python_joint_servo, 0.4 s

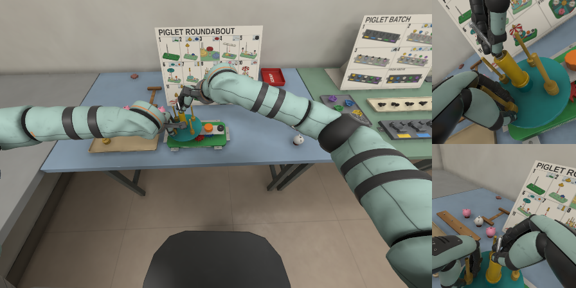R joints 79 27 -57 89 72 -62 86, 545 126 152, -18 55 -82, 94 33 1, 0, tips 13 32 104, 20 43 105, 5 44 105. L joints 77 64 -76 123 67 -91 130, 510 163 75, 4 -13 -99, -97 -26 0, 7, tips 12 -28 104, 20 -49 106, 5 -46 104. Torso joints 192. Base. Head 1 46. Camera 170 2 518, 54 1 -84, 2 -100 0
right.servo_j([1.375, 0.467, -0.991, 1.561, 1.262, -1.087, 1.499])
right.gripper.move(0.000)
right.move_thumb(0.013, 0.032, 0.104)
right.move_index(0.020, 0.043, 0.105)
right.move_middle(0.005, 0.044, 0.105)
left.servo_j([1.352, 1.111, -1.329, 2.144, 1.177, -1.592, 2.266])
left.gripper.move(0.007)
left.move_thumb(0.012, -0.028, 0.104)
left.move_index(0.020, -0.049, 0.106)
left.move_middle(0.005, -0.046, 0.104)
torso.move(0.192)
base.move(0.000, 0.000, 0.000)
head.move(0.017, 0.803)

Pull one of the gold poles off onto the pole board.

right.servo_j([1.368, 0.462, -0.997, 1.559, 1.258, -1.086, 1.502])
right.move_thumb(0.013, 0.038, 0.102)
right.move_index(0.019, 0.040, 0.104)
right.move_middle(0.004, 0.039, 0.103)
left.servo_j([1.361, 1.119, -1.323, 2.150, 1.192, -1.596, 2.264])
left.gripper.move(0.000)
left.move_thumb(0.016, -0.051, 0.095)
left.move_index(0.017, -0.033, 0.099)
left.move_middle(0.005, -0.038, 0.100)
